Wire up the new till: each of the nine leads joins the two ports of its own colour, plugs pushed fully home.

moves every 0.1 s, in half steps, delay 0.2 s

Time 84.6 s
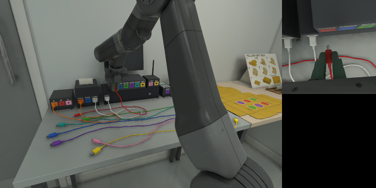C523 R467572432488594533594500534011e513477339

R493498523
R493498521
R495498519
R495498519
R491498525
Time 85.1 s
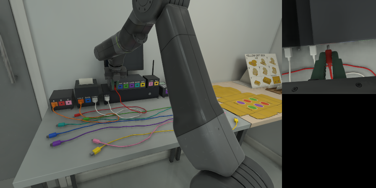C523 R465572439488594533594500534011e510481344

R489498531
R487498535507498502500
hold
R491498525
R496498511505500503500
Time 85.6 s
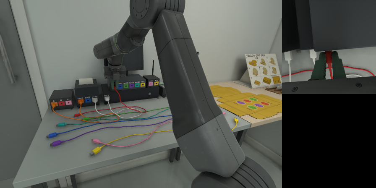C523 R464572441490595530594499534011e508484347

R500498497
R503498495504500502500
hold
hold
hold
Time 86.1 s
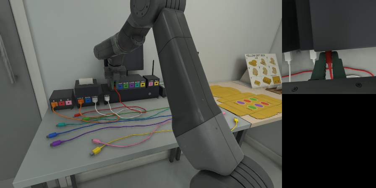C523 R464572441489594531594500534011e509482346

hold
R503496495
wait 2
R504496492498500501510
R504496492498500501507
hold
R503496495499500498500
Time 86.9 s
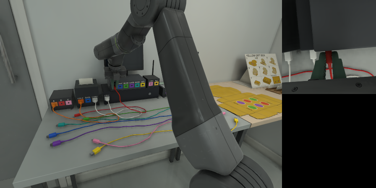C523 R464572441488594531594500534011e510482345

hold
hold
R502498499
hold
hold
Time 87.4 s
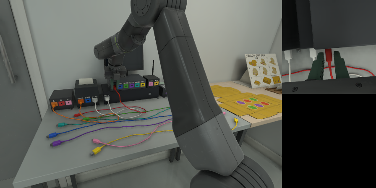C523 R465572440489595531594500534018e510482345

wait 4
R500500500
hold
R500498500
hold
hold
R504486492500498500500
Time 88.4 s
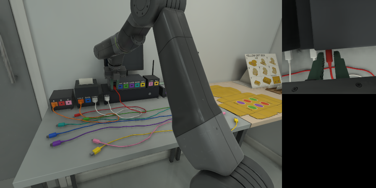C523 R464572440489595531594500534018e509482345

R506470485500494500500
R507462477501482502500
R508466471501470502500
R500470467500464500500
R488476466500462500506
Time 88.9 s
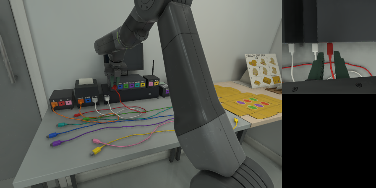C523 R465566437486594530590500543018e512479342

R474486470500462500500
R465498472500462500500
R461504472500462500500
R461506472500464500500
R462510474498464501500
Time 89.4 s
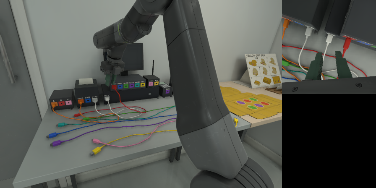C523 R459563429476594523569500572024e514476338

R463514476498462501500
R464516477501462502500
R466518476501464502500
R467520477500464500500
R467522477500462500500
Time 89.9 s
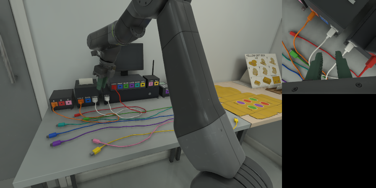C523 R449566422469594514540500592024e511478339

R467520477498462501500
R467520475498462501500
R469520476501464502500
R469520476501464502500
R469520476500462500500
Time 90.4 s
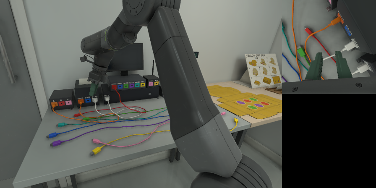C523 R438573416466594501502500600024e504483342

R467520477500462500500
R469522476500464500500
R472524477501464502500
R476526478500462503500
R478528479498464501500
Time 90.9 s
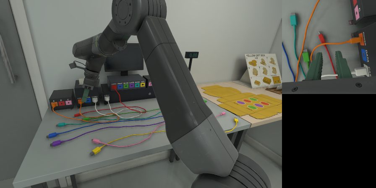C523 R430579410468594490471500596024e499487345

R484526482500470500500
R489520486500476500500
R497510492500486500500
hold
hold
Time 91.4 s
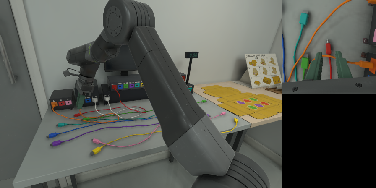C523 R425586406471594481445500584024e493493348

hold
hold
R496508495
R492518493
R491528492
R494532492501502502500
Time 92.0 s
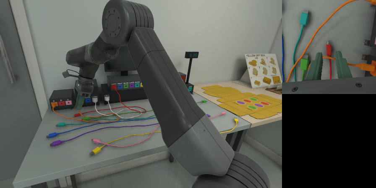C523 R424588405472594481445500583024e492494348

R497530492
R500524497
R502514499
hold
hold
